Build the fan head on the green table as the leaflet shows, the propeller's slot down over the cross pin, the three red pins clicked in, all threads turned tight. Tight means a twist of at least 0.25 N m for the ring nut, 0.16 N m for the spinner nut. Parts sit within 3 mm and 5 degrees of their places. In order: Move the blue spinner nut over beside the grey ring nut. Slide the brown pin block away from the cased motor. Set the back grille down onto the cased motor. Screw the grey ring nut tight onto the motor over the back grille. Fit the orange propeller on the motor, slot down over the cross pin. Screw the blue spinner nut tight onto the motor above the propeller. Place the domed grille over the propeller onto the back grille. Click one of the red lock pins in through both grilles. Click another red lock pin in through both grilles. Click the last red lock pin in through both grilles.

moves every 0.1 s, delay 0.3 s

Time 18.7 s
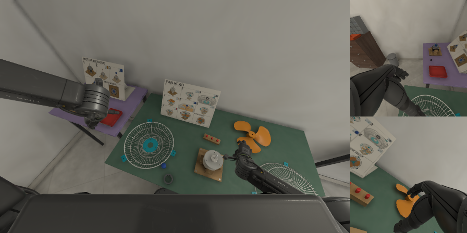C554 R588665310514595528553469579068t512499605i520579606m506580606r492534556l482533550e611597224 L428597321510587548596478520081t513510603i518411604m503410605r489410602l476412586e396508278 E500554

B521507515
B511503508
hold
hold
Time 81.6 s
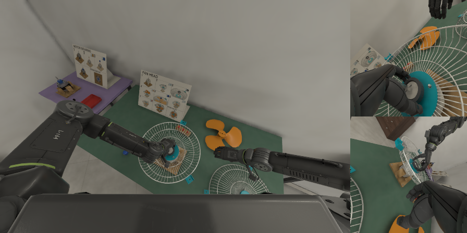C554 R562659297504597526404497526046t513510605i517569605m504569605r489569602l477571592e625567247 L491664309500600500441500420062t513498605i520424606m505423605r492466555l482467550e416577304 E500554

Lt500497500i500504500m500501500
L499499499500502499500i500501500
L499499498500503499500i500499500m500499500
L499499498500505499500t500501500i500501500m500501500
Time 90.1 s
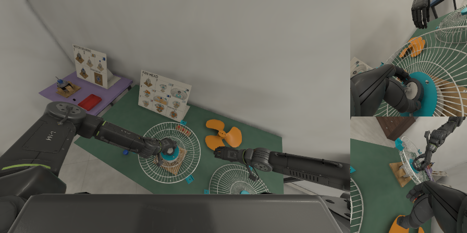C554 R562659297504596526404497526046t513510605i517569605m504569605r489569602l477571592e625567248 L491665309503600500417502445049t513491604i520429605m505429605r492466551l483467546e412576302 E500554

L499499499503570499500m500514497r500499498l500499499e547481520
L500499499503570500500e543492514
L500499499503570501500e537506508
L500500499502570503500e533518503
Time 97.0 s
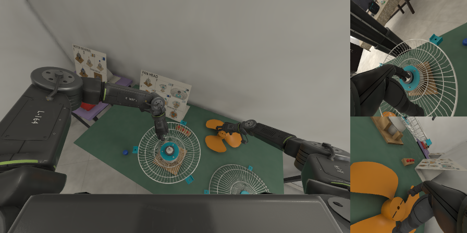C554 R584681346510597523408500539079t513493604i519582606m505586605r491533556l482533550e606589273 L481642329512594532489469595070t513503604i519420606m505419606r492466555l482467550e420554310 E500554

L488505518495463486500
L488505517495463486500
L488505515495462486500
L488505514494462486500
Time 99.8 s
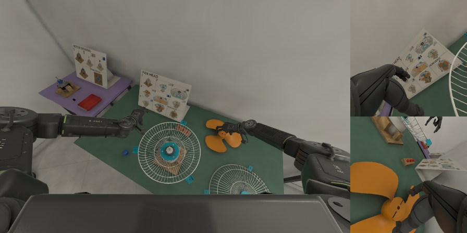C554 R584681346510597523408500539079t513493604i519582606m505586605r491533556l482533550e606589273 L452644353501593537474536410070t513503604i520420606m505419606r492466555l482467550e391566289 E500554

L500499500
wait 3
R499507499t500505501i501503499m500498500
R499514499501500500500t500507501i501500499m500496500
R498520499i501500499m500496500
R498521499t500504500i500501499m500496500
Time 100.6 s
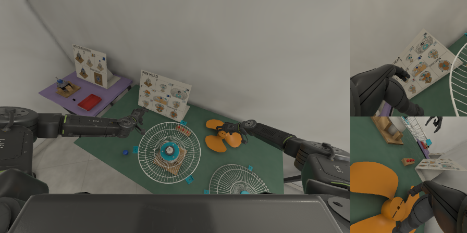C554 R584681346510597523408500539079t513493604i519582606m505586605r491533556l482533550e606589273 L452644353501593537474536410070t513503604i520420606m505419606r492466555l482467550e391566289 E500554

R498516499t500503500m500495500
Rt500503500i500504498
Rt500503500i500508498m500495500
Rt500503500m500495500
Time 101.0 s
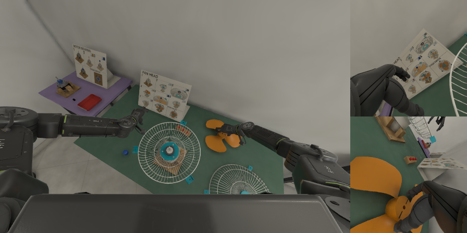C554 R584687346510597524408499539068t513500605i520579607m505581605r491533556l482533550e602594274 L452644353501593537474536410070t513503604i520420606m505419606r492466555l482467550e391566289 E500554

Rt500503500m500495500
Rt500503500m500495500
Rt500503500m500495500
Rt500503500m500495500
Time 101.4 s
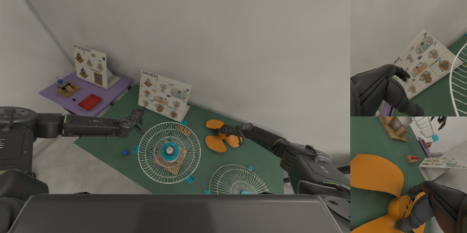C554 R584688346510597524408500539065t513503605i520586606m505575605r491533556l482533550e600596274 L452644353501593537474536410070t513503604i520420606m505419606r492466555l482467550e391566289 E500554

Rt500503500m500495500
Rm500495500
Ri500498501m500498500
Rt500513499i500493502m500493498r500501498l500501499
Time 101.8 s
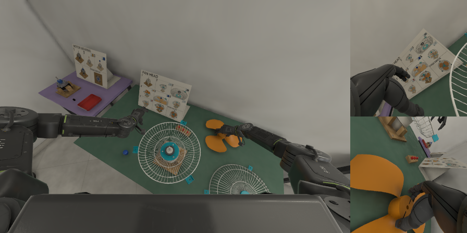C554 R584688346510597524408500539060t513506605i520587605m505569606r491533556l482533550e600596274 L452644353501593537474536410070t513503604i520420606m505419606r492466555l482467550e391566289 E500554

Rt501524497i500488503m500489497r500500497l500500498
Rt501527495i499488502m500487496
Rt501526495i499490501m499484496r500500498l501500498
R500498499i500493500m499480495r500500498l501501498
R500491500t500523495i500494499m499477494r500500498
R500483499m500477494r500500498l500500498
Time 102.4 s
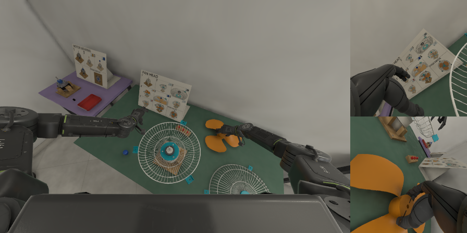C554 R584688346510597524408500539050t514511605i519576608m505570605r492533553l482533548e600596274 L452644353501593537474536410070t513503604i520420606m505419606r492466555l482467550e391566289 E500554

R500477499t499524494r500500498l500500498
R500476499
R499482499i500497500m500479495r500501498l500500498
R499489499
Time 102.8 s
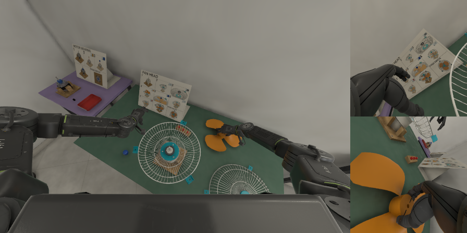C554 R584687346510597524408500539047t514511605i519571607m504570605r492533551l483534546e602595274 L452644353501593537474536410070t513503604i520420606m505419606r492466555l482467550e391566289 E500554

hold
hold
Rt499525495m501478494r500501499l500501500
hold
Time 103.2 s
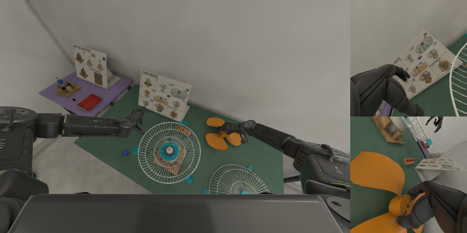C554 R584681346510596524408500540047t514511604i519571607m504570606r492534549l482533544e606590273 L452644353501593537474536410070t513503604i520420606m505419606r492466555l482467550e391566289 E500554

R499496498
R496482497501499500500e510485500
R492465496
R487449493502499499500r500501499l500501499
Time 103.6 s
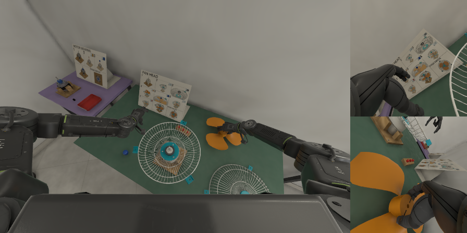C554 R584680346510597524408500539047t514511604i519571607m506570606r492535548l482534543e606590272 L452644353501593537474536410070t513503604i520420606m505419606r492466555l482467550e391566289 E500554

R482440490
R477436487502500500500
R471437485501500500500e520451494
R464440482501500500500e514455498
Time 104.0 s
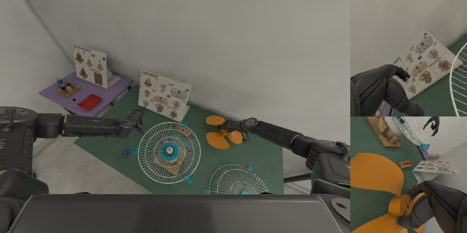C554 R582672346510596525408500539047t513511605i520571607m506570606r492535548l482535543e611583271 L452645353501593537474536410070t513503604i520420606m505419606r492466555l482467550e391566289 E500554

R458445480
R452452478501500500500
R446459476
R441467474
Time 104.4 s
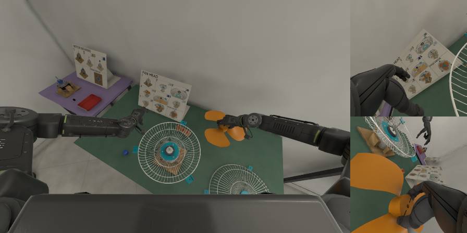C554 R573653342511596527408500538047t513511605i520571607m506570606r492536547l482535542e618567269 L452644353501593537474536410070t513503604i520420606m505419606r492466555l482467550e391566289 E500554

R438474473
R436482473
R435488473
R434493473
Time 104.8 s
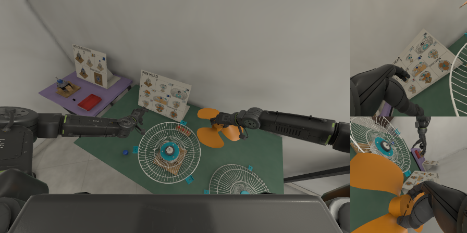C554 R558639335512595528408500538047t513511605i520571607m506570606r492536547l482535542e620561269 L452644353501593537474536410070t513503604i520420606m505419606r492466555l482467550e391566289 E500554

R434496472
R434499472
R434500472e461530534
R434501472
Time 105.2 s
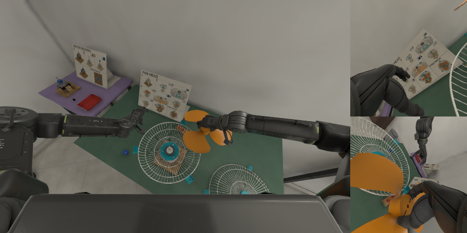C554 R537635327512595527408501538047t513511605i520571607m506570606r492536547l482535542e616567275 L452644353501593537474536410070t513503604i520420606m505419606r492466555l482467550e391566289 E500554

R434501472
R435501472
R438501472
R451506478t501525494
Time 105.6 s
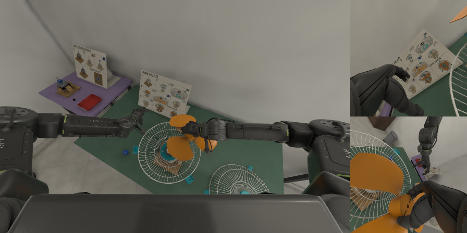C554 R516635319512595528408501538047t513511605i520571607m506570606r492536547l482535542e604577285 L452644353501593537474536410070t513503604i520420606m505419606r492466555l482467550e391566289 E500554

R466511484
R481511490
hold
hold
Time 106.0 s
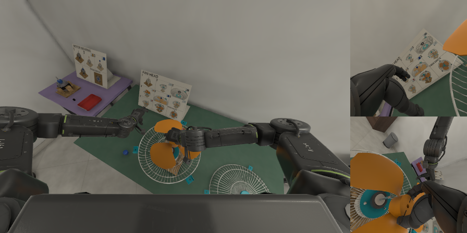C554 R497636311512595528408500538047t513511605i520571607m506570606r492536547l482535542e588587293 L453644353501593537474536410070t513503604i520420606m505419606r492466555l482467550e392566289 E500554

hold
hold
R501504499500502500500e498501500
R501509498500504500500e497505498
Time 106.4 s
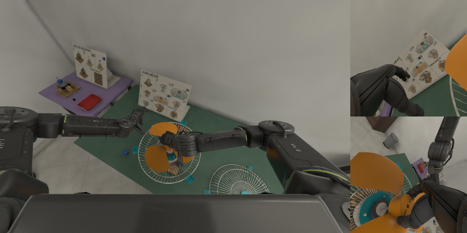C554 R492639308512595528408500538047t514511604i520571607m506570606r492536547l482535542e583591293 L453644353502593537474536410070t513503604i520420606m505419606r492466555l482467550e392566289 E500554

R501513498501504500500e497507497
R501514498
hold
hold
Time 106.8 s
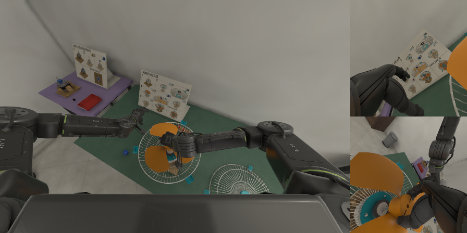C554 R492641308512595527409500540047t514511604i520571607m506570606r492536547l482535542e583591293 L453644353502593537474536410070t513503604i520420606m505419606r492466555l482467550e392566289 E500554

hold
hold
R501500499
hold
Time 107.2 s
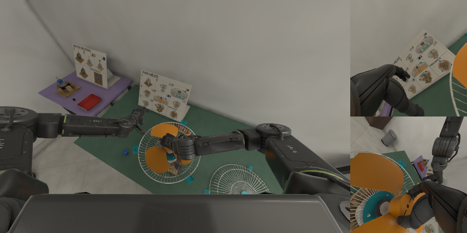C554 R492644308513595528409500542047t514511604i520571607m506570606r492536547l482535542e582593292 L453644353502593537474536410070t513503604i520420606m505419606r492466555l482467550e391566289 E500554

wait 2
R501509499500501500500
R501518499
R501524499
R501524499
R501521499
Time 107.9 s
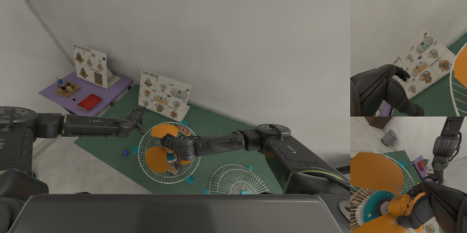C554 R492646308513595528409500542047t514511604i520571607m506570606r492536547l482535542e582593292 L453644353502593537474536410070t513503604i520420606m505419606r492466555l482467550e392566289 E500554

R501516498
R501510498
hold
hold
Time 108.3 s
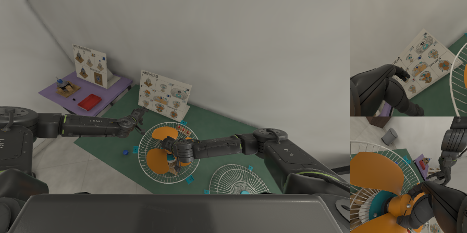C554 R492653308513595528410500543047t514511604i520571607m506570606r492536547l482535542e582597290 L453644353502593537474536410070t513503604i520420606m505419606r492466555l482467550e391566289 E500554

Rt501525495m498478493
hold
hold
R501500499499500500500t500513498i500498500m501488497 L492509488499503502500t500495500i500504500m501504500
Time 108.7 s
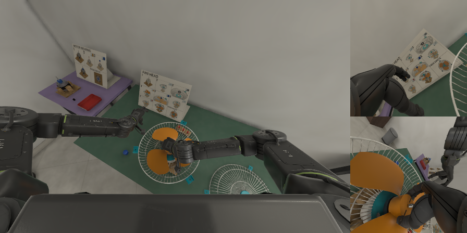C554 R492655308513595528410500543047t514511604i520571607m506570606r492536547l482535542e581598289 L453644353502593537474536410070t513503604i520420606m505419606r492466555l482467550e392566289 E500554

Rt499500500i501500500m501500500 L482520476498506504500
R501500499499500501500t500499500i500501500m501501500 L473532465498510506500t500495500m500504500
R501498499t500498500i500502500m501501500 L467538458497512507500t500496500i500504500m500505500
R501488499t500498500i500502501m501501500 L463541455496513508500t500491500i500504500m500504499
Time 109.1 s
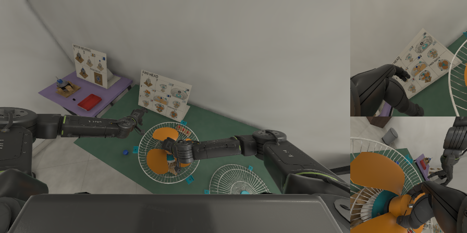C554 R492655308513595527410500543048t514511604i519572607m505571606r492536547l482535542e581598289 L451646351501593536472535411066t513500605i519422606m505421606r492466555l482467550e391566289 E500554

R502477500501500500500t500497500i500503501m500502500e503489507 L461543455494514508500t500498500i500501500m500501500
R509468502501499503500t500491500i500507500m500506500r500500502l500499503e515482506 L460544456491514507500t500492500i500503500m500504500e484511467
R520465506501498507500t499492500i500508499m500505500r500499503l500499502 L459544457488514505500t499503500i501500500m500501500
R537469508500496511500r500498506l501498505 L458544459484515503500m500501500
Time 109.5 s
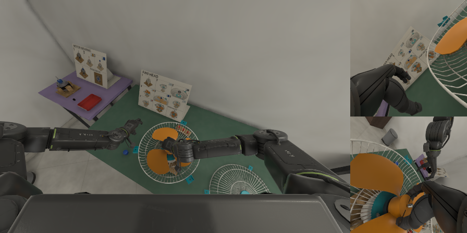C554 R492653308512596527410500543053t514508604i520575607m506573606r492536547l482535542e582597289 L441658339498594533458530414054t513493605i519427606m505426605r492466555l482467550e385569281 E500554

R553476509500494514500t499499500l500499502 L459542462482515501500i500499500m500499500
R564485507501493513500i500500499r500500503l501498503 L466535469482512500500t500502500m500499500
R570493504501493510500i500498499r500500502l501499502 L473527476485509500500
R571500501501493505500i500497499r500500502l501499502 L479521482487507500500
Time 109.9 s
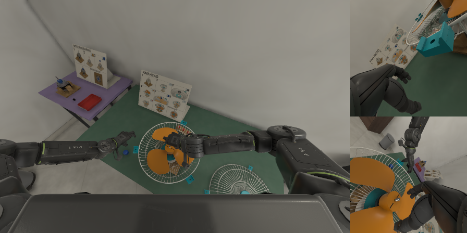C554 R499643310504596528409493540067t513500604i520582606m506578606r492534551l482534546e590591289 L428672326498598521443517419054t512494605i520427606m505427605r492466555l482467550e381573271 E500554

R571504499501494501500i500497500 L481517485489505500500e501526469
R570506498501494497500i500497500l500500501 L485511489e501520476
R568507497501495494500r500500501
R561506497500496493500e520462478
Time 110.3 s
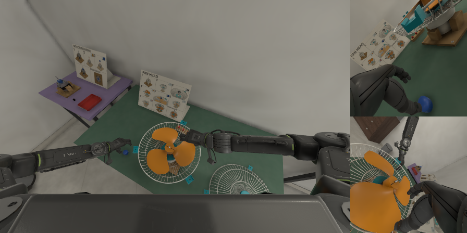C554 R519641312493596528407483533065t513501605i520580605m506578606r492534554l483532549e610579276 L419682318500600505435504425056t512495605i520427606m505427605r492466555l482467550e379579263 E500554

R552505498500497494500l500501501e513469484
R535504499500498496500e508478491
hold
hold
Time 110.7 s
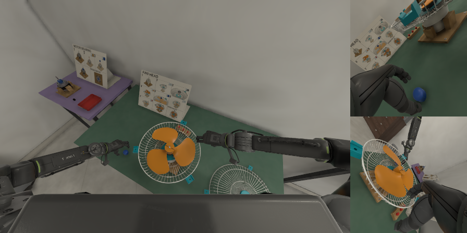C554 R540643311496596529404488527064t513501605i519577606m506578606r492534555l482532549e621567266 L416684316500600500433500425056t512495605i520427606m505427605r492466555l482467550e379584257 E500554

hold
hold
hold
L500509500500501500500t500498500i500502500m500503500
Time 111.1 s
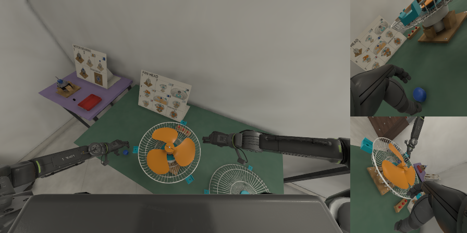C554 R547644311498596529404490526064t513501605i519577606m506578606r492534556l482533550e623561263 L416684316500600500433500425056t512495605i520427606m505427605r492466555l482467550e379584257 E500554

L500518500t500496500i500504500m500505500
L500525500m500505500
L499526499t500496500i500504500m500505500
L500520498t500496500i500504500m500505500
L500511498t500496500i500504500m500505500
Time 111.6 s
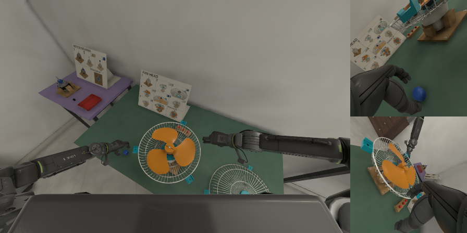C554 R547644311498596529404490526064t513501605i519577606m506578606r492534556l482533550e623561263 L416686316500600500433500426052t512494605i520428606m505429605r492466555l482467550e380586256 E500554

L500504499500500501500t500496500i500505500m500505500
Lt500496500i500505500m500505500
Lt500496500i500506500m500505500
Lt500496500i500506500m500505500
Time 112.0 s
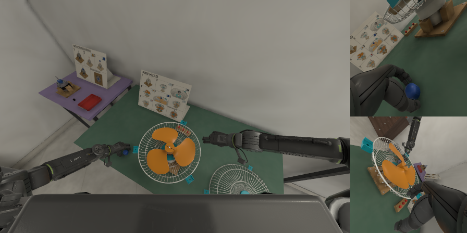C554 R547644311498596529404490526064t513501605i519577606m506578606r492534556l482533550e623561263 L416693316500600500433500426042t513489605i520433606m505435605r492466555l482467550e384593255 E500554

Lt500495500i500506500m500505500
Lt500495500i500506500m500505500
Lt500498500i500506500m500506500
Lt500494499i500503499m500503499
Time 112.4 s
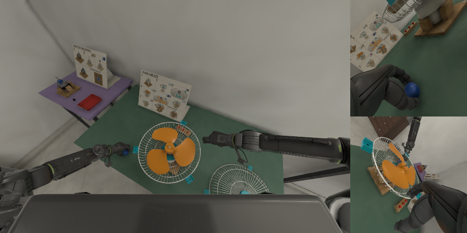C554 R547644311498596529404490526064t513501605i519577606m506578606r492534556l482533550e623561263 L416693316500600500433500426032t513485605i520440606m505441605r492466555l482467550e384593255 E500554

Lt501483496i499507498m500506497r500500498l500500498
Lt502473491i499510496m499510495
Lt503471490i498513495m499512494r500500497
Li498515495m499513494l501500498
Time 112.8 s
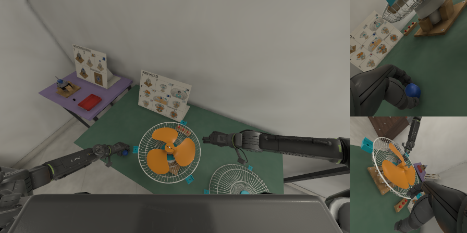C554 R547644311498596529404490526064t513501605i519577606m506578606r492534556l482533550e623561263 L416693316500600500433500426027t513484605i520444606m505445606r492466555l482467550e384593255 E500554

Lr500500498
L500498499m500513495r500500498l501500498
L500490499r500500498l500500498
L500481499
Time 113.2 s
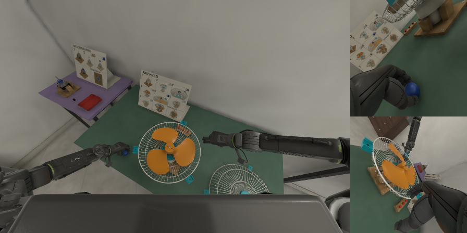C554 R547644311498596529404490526064t513501605i519577606m506578606r492534556l482533550e623561263 L416693316500600500433500426023t513480604i520444605m504445605r492466552l483467547e384593255 E500554

L500474500r499500498l500500498
L500473499
L501480499
L501488499r500499498l500499499
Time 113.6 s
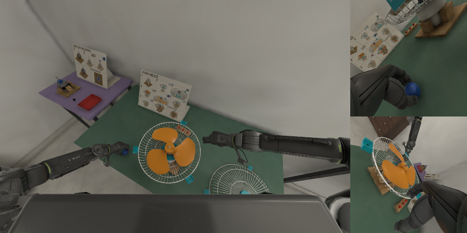C554 R547644311498596529404490526064t513501605i519577606m506578606r492534556l482533550e623561263 L416690316499600500433500426023t513480604i520444605m505445605r492466550l483467545e383590256 E500554

hold
hold
hold
hold
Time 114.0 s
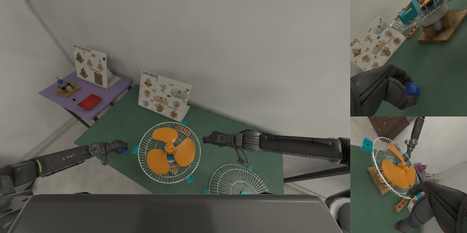C554 R547644311498596529404490526064t513501605i519577606m506578606r492534556l482533550e623561263 L416684316500600500433500426023t513480604i520444605m505445605r492466548l482466544e379584257 E500554

hold
Le500497505
Le500494509
Le500493511
Le500493510
L501496500501500500500
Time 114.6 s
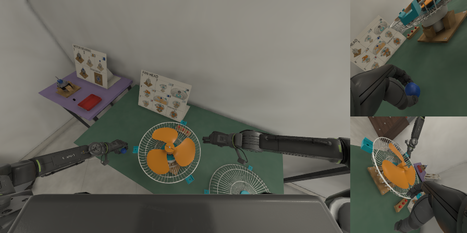C554 R547644311498596529404490526064t513501605i519577606m506578606r492534556l482533550e623561263 L416684316500600500433500426023t513480604i520444605m505445605r492465548l482466543e379583258 E500554

L506488501503499500500
L512479502505497500500
L517472504507496500500e495474514
L522464505508495500500e495471514
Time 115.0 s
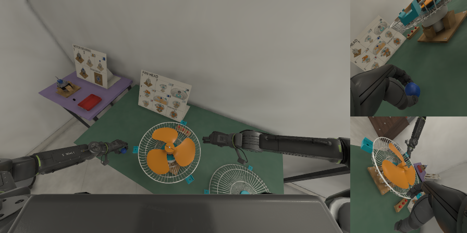C554 R547644311498596529404490526064t513501605i519577606m506578606r492534556l482533550e623561263 L416684317500600500433500426023t513480604i520444605m505445605r492465548l482466543e379581260 E500554

L527455506510494500500e493471506
L533448506512492500500e493474502
L538445504512491500500
L543445503511491499500
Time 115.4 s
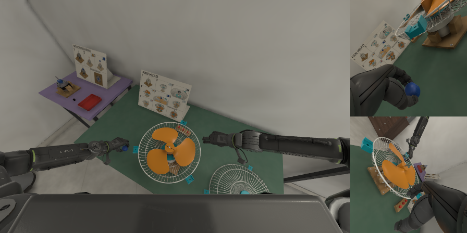C554 R547644311498596529404490526064t513501605i519577606m506578606r492534556l482533550e623561263 L421676318500600507435505424023t513480604i520444605m505445605r492465548l482466543e377574264 E500554

L549448501508491498500
L554453499506491496500
L559460495502491496500e512501527
L563468491498491495500
